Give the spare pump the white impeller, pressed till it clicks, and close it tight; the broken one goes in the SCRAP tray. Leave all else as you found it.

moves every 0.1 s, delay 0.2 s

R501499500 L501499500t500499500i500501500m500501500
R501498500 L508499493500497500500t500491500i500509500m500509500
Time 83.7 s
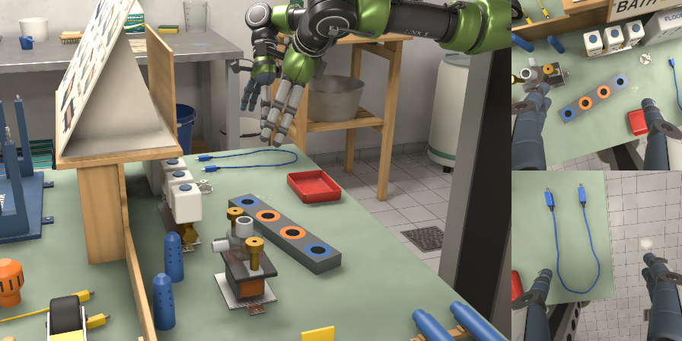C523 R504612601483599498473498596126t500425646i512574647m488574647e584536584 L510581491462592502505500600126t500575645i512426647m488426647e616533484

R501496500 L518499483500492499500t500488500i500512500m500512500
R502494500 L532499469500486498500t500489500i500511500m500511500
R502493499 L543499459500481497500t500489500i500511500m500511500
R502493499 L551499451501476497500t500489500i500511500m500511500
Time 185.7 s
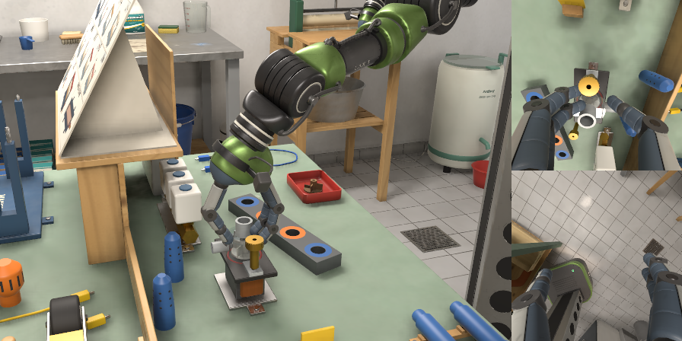C523 R588596700487599511552498585126t500425646i512574647m488574647e630536626 L496607436501600500405501470035t500523645i512464649m488477646e572529499

L535499491i500513497m500509499
L531500519i500504499m500509498
L512499537i500499500m500503499
L490498539i500498501m500501500
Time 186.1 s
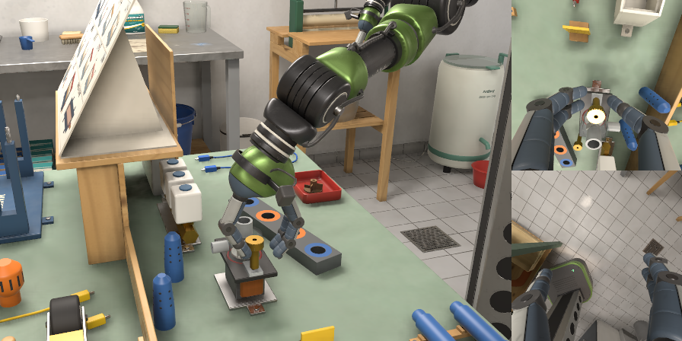C523 R588595698487599511552497585126t500425646i512574647m488574647e630536626 L506607431500600500405500470029t500524645i512479646m488477647e577531500

L471501530m500499500
L466502511t500487498
L472498481m500499500
L488499463t500498500
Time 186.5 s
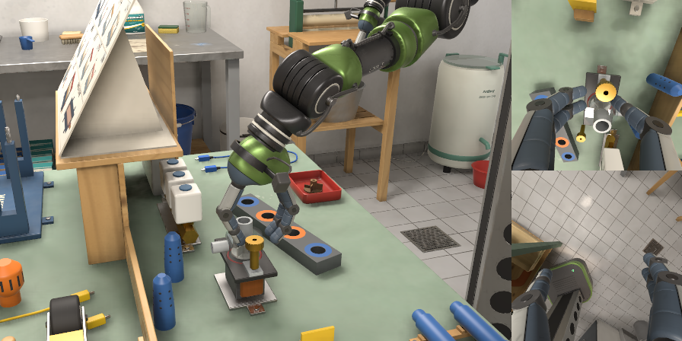C523 R588596699487599511552498585126t500425646i512574647m488574647e630536626 L499607440500600500405500470031t500525646i512477647m488478646e577532504

L512499461t500501500
L529499470i500515497
L535498491i500514497m500509499
L531500518i500504499m500509499
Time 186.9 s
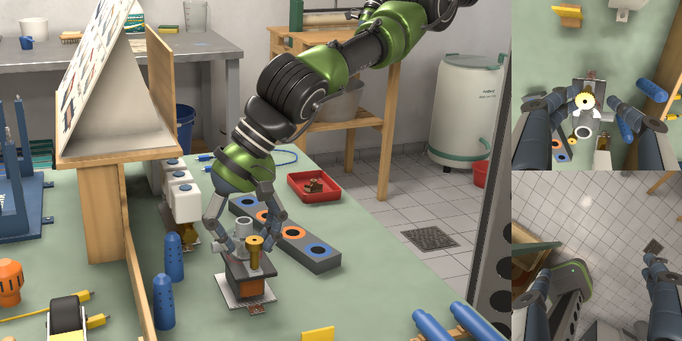C523 R588596699487599511552498585126t500425646i512574647m488574647e630536626 L500607430500600500405500470034t500524645i512475647m488470647e573529497

L512500537i500499500m500503499
L491499539m500501500
L472500530i500498501m500499500
L466501511t500487498
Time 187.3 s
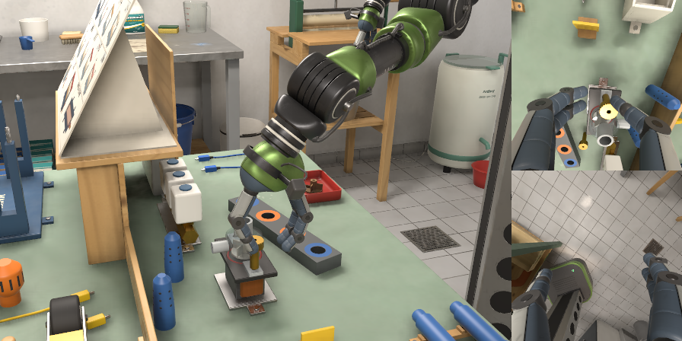C523 R587595698487599511552497585126t500425646i512574647m488574647e630536626 L505607435499600499405499469040t500535647i512478646m488478646e580532504

L472498481
L488499463t500498500
L512499461t500501500i500506499
L527499468i500515497
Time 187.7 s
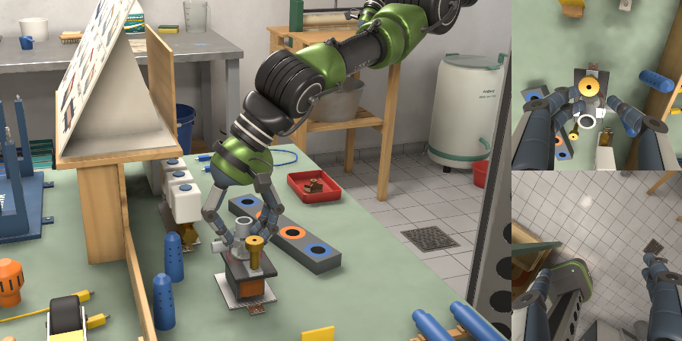C523 R588596700487599511552498585126t500425646i512574647m488574647e630536626 L496607436501600500405501470035t500523645i512465649m488477646e572529499

L525499478i500513497m500509499
Li500503499m500509498
Lm500503499
L502498501i500498501
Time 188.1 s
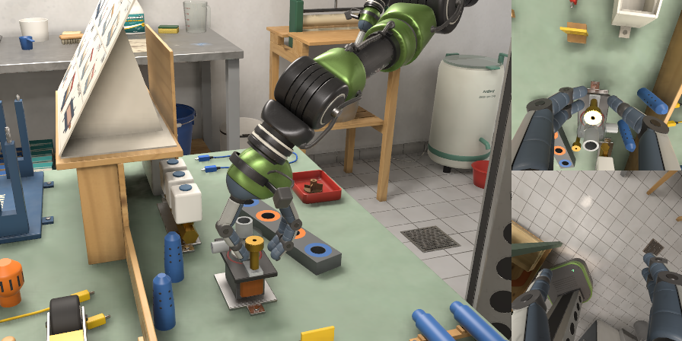C523 R588595698487599511552497585126t500425646i512574647m488574647e630536626 L503607427500600500405500470029t500524645i512479646m488476647e574529496

Lm500499501
hold
hold
L502500499
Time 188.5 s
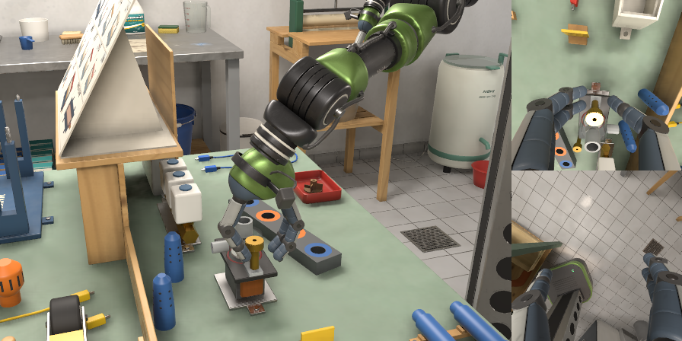C523 R587595699487599511552498585126t500425646i512574647m488574647e630536626 L504607427500600500404500470030t500524645i512477647m488477647e574529496

hold
hold
hold
L511499515
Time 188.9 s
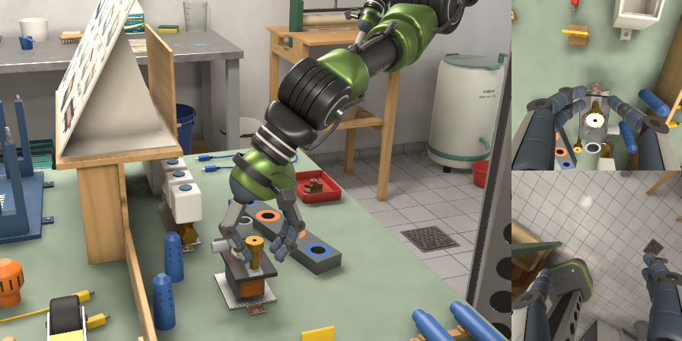C523 R588595699487599511552497585126t500425646i512574647m488574647e630536626 L504608427500600500404500470030t500524645i512477647m488477647e574529496

L518499528
L509500540
L490499538
L471501530t500494499
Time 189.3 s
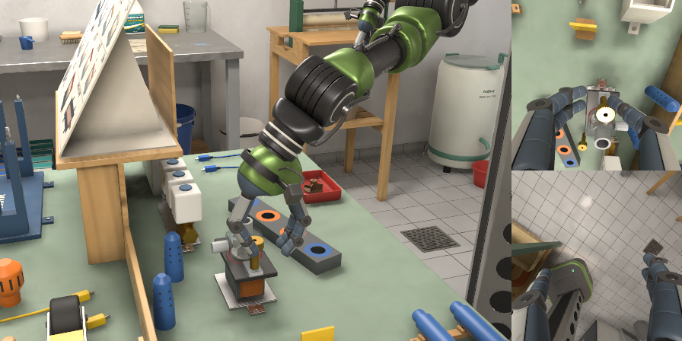C523 R587595698487599511552497585126t500425646i512574647m488574647e630536626 L507607432500600498405499470035t500529646i512477647m488477647e579532503

L466502512t500486498
L472498482
L488499464t500498500
L512499461t500501500
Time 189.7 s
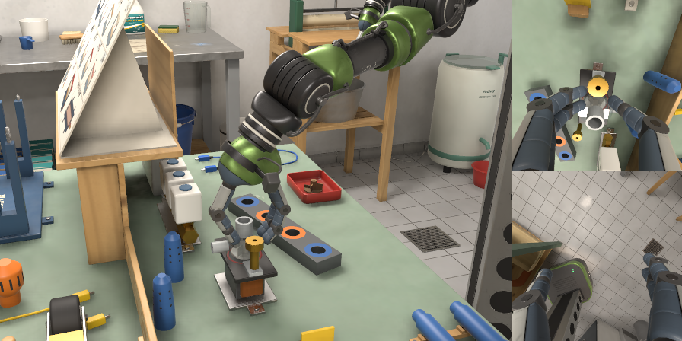C523 R588596699487599511552498585126t500425646i512574647m488574647e630536626 L497608439501600500405501470031t500523645i512472648m488477647e574531501

L529499470i500514497
L535499491i500512497m500508498
L531500518i500503499m500508498
L512499536m500502499
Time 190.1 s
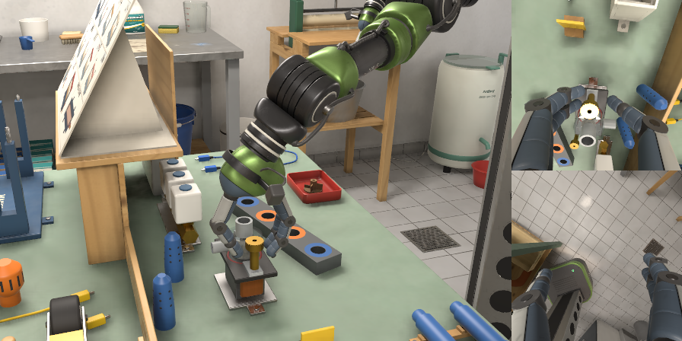C523 R588595699487599511552497585126t500425646i512574647m488574647e630536626 L504608429500600500405500470030t500524645i512478646m488475647e575530497

L490498539i500498501
L471500530
L465502513t500488498
L472499482t500492498
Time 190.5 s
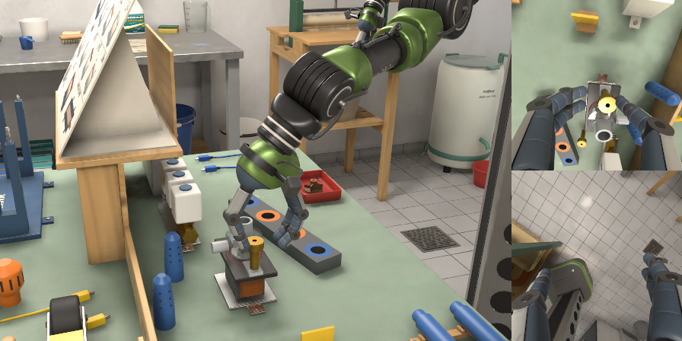C523 R588595698487599511552497585126t500425646i512574647m488574647e630536626 L503608439500600500405500470035t500530646i512478646m488477646e579532505

L488499464t500498500
L512499461i500506499
L529499470i500515497
L535499491t500501500i500513497m500508499
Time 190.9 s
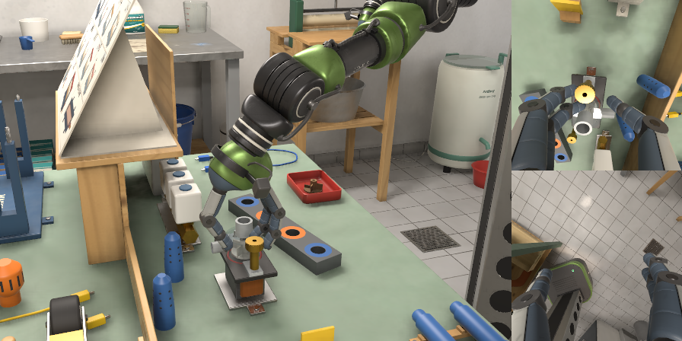C523 R588596700487599511552498585126t500425646i512574647m488574647e630536626 L498608433501600501405501470037t500523645i512468648m488469648e572529497

L531500518i500503500m500508499
L512499536i500499501m500503500
L491498539m500501500
L472500530t500496499
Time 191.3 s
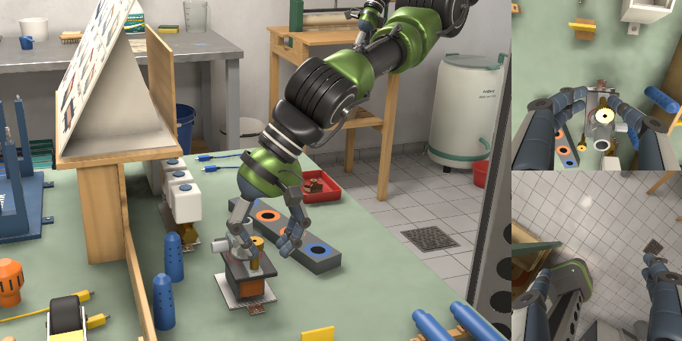C523 R587595698487599511552497585126t500425646i512574647m488574647e630536626 L507608432500600500405500470030t500525646i512479646m488477647e577531500

L466502512t500487498m500499500
L472499482
L488499463t500498500
L512499461
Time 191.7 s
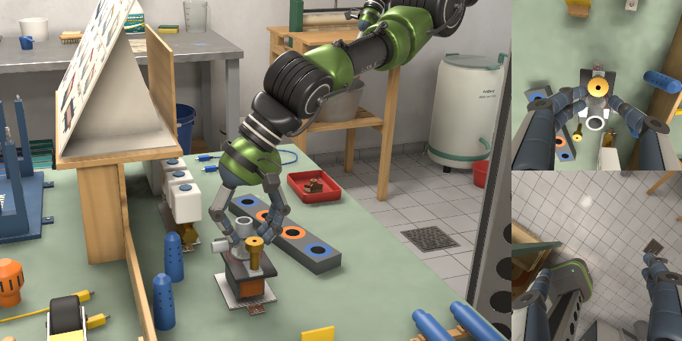C523 R588596699487599511552498585126t500425646i512574647m488574647e630536626 L497608439501600500405501470032t500523645i512472648m488477647e574531501

L528499470t500501500i500514497
L535499492i500511497m500509498
L531500519i500503499m500508498
L512499537i500499500m500503499
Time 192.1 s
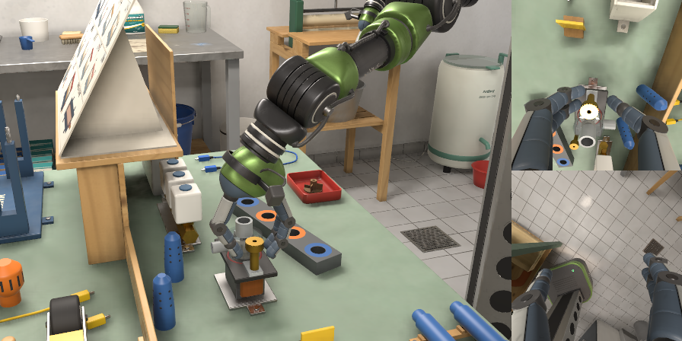C523 R588595699487599511552497585126t500425646i512574647m488574647e630536626 L504608429500600500405500470030t500524645i512478646m488475647e575530497

L491498539i500498501
L472500530m500499501
L466502512t500487498
L472499482
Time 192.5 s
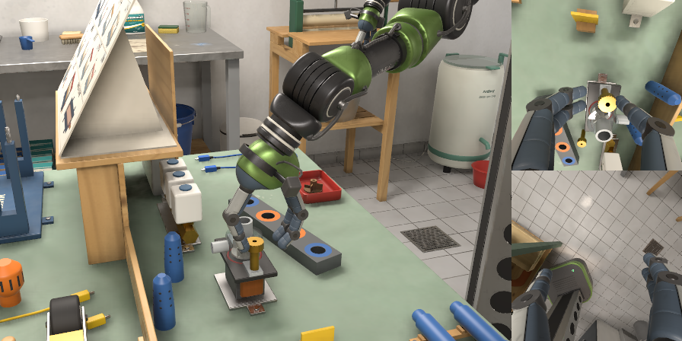C523 R588595698487599511552497585126t500425646i512574647m488574647e630536626 L503608439500600500405500470036t500530646i512477646m488477646e579532505

L488499463t500498500
L512499461t500501500i500506499
L528499470i500514498
L535499492i500511498m500510498
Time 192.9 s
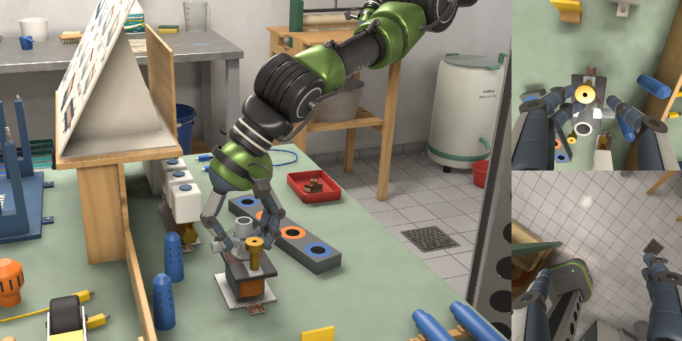C523 R588596700487599511552498585126t500425646i512574647m488574647e630536626 L498608433501600501405501470037t500523645i512469648m488468648e571529497

L531500519i500503499m500508498
L512499537m500503499
L491498539i500498500
L474500528m500499500
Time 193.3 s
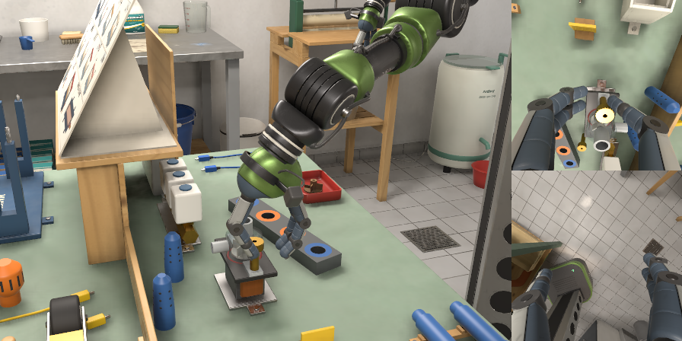C523 R587595698487599511552497585126t500425646i512574647m488574647e630536626 L507608432500600499405499470033t500528646i512479646m488478646e579532503

L471502513t500488498
L484498491t500490498
L502497483t500497499
L511498485t500501500
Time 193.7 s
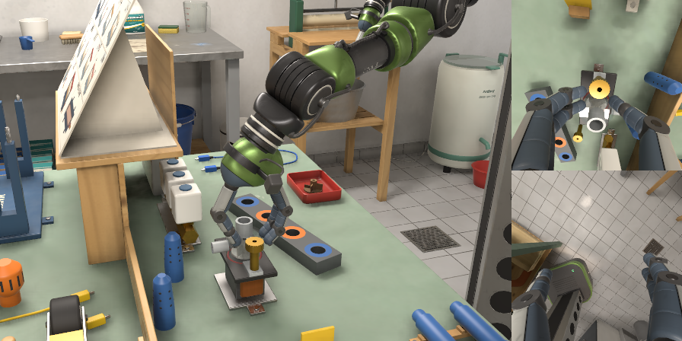C523 R588596699487599511552498585126t500425646i512574647m488574647e630536626 L499608439500600499405500470030t500524645i512477646m488477646e577532504

Li500503500
hold
Li500501500
hold
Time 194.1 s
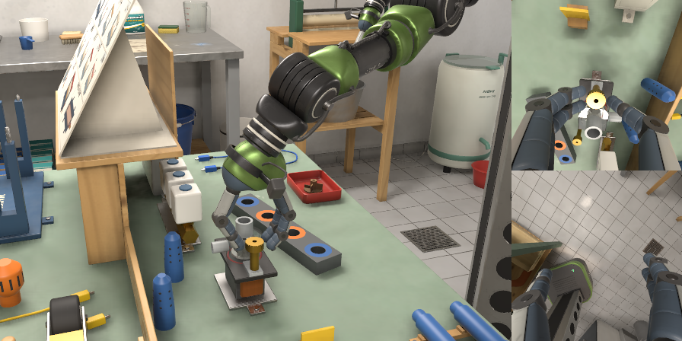C523 R588595699487599511552497585126t500425646i512574647m488574647e630536626 L501608434500600500404500470030t500524645i512477646m488477646e576531501

hold
hold
L501499500
hold
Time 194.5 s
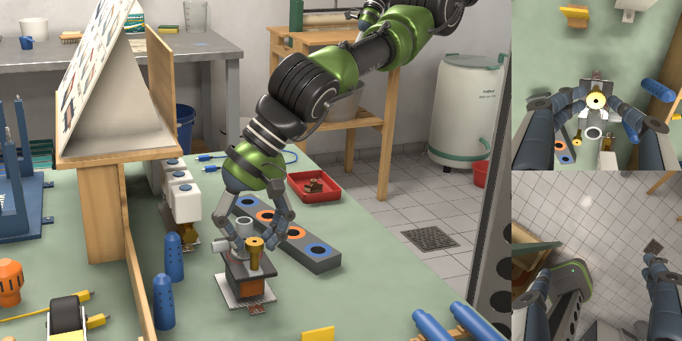C523 R587595699487599511552498585126t500425646i512574647m488574647e630536626 L501608435500600500404500470030t500524645i512477646m488477646e576531501

hold
hold
hold
L500500501500495501500t500496500i500505500m500504500
L500501500500491501500
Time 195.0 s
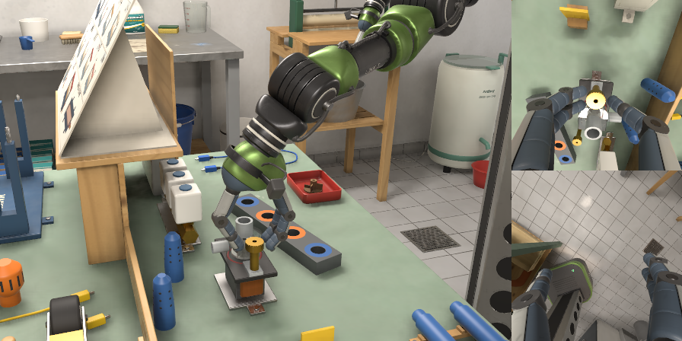C523 R588595699487599511552497585126t500425646i512574647m488574647e630536626 L501608435500600500404500470030t500524645i512477646m488477646e575531501

L500501500500492501500t500496500i500505500m500504500
Lt500496500i500499500m500504500
Lt500496500i500499500m500504500
L501500500500503500500t500496500m500499500
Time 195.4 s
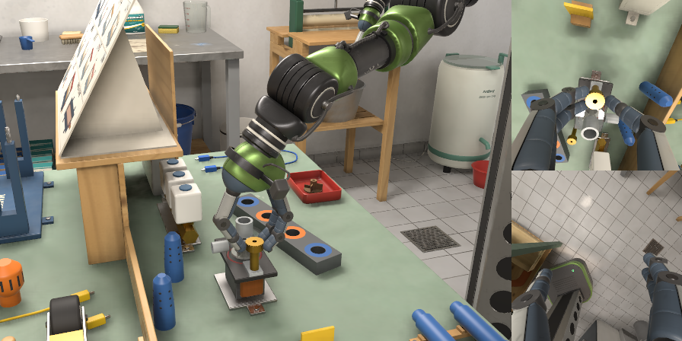C523 R588595699487599511552497585126t500425646i512574647m488574647e630536626 L501608435499600500407499463022t500520645i512481647m488481646e576531501

L501500501500520500500t500486494i500514495m500512496
L502500501500539500500t500471484i500527489m500524489
L502500502500554500500t500462473i500535482m500533482
L502499501500561501500t500463474m500530484
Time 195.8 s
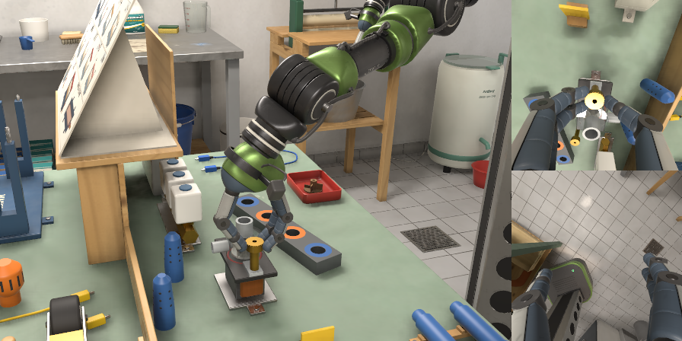C523 R588595699487599511552497585126t500425646i512574647m488574647e630536626 L500608435500600500402500482016t500516644i512482646m488484646e575530499

L502498500500563501500t500463475i500535482
L502498500501560501500m500529485
L501498500501542501500t500464476
L501497499501522501500
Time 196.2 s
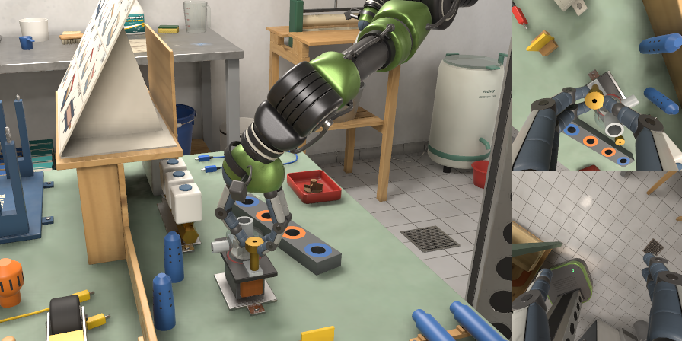C523 R588595699487599511552498585126t500425646i512574647m488574647e630536626 L501609436500600500415500553014t500515643i512482646m488485645e568525489

hold
hold
L500498499
hold
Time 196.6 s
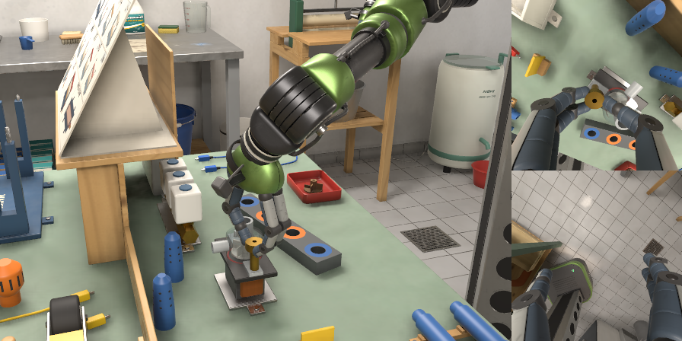C523 R588595699487599511552497585126t500425646i512574647m488574647e630536626 L501608436499600501427499568014t500515643i512482646m488486645e566523486

hold
L501498498t500471484i500528488m500522490
Lt500490496i500510497m500508498
Lt500501500i500499500m500499500
Lt500502500i500498500m500498500
Lt500502500i500497500m500497500
Lt500503500i500496500m500497500
